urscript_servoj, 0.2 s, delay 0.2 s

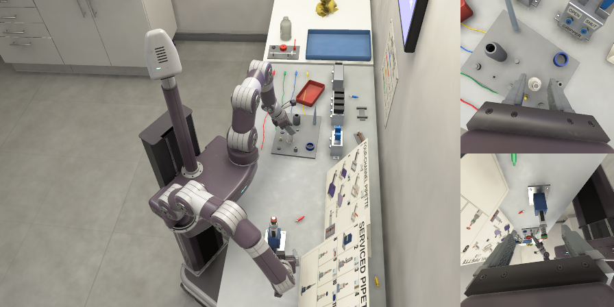R joints 0 43 25 74 -143 -77 29, 417 -55 226, -48 58 -66, -77 -64 -1, 94. L joints 108 25 53 89 97 23 28, 28 574 104, 30 35 -89, 76 -64 1, 45. Torso joints 775. Base. Camera 866 -647 1707, -47 44 -76, 76 64 -10
servoj([-0.0078, 0.7437, 0.4303, 1.2973, -2.4991, -1.3452, 0.5044]) # right
rq_move(0) # right
servoj([1.8858, 0.4437, 0.9255, 1.5570, 1.6850, 0.4100, 0.4875]) # left
rq_move(134) # left
set_torso([0.775])
set_base([0.000, 0.000, 0.0000])

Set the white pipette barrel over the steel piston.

servoj([1.8843, 0.5361, 1.0255, 1.4042, 1.7805, 0.4156, 0.3857]) # left
set_base([0.000, 0.000, -0.0001])
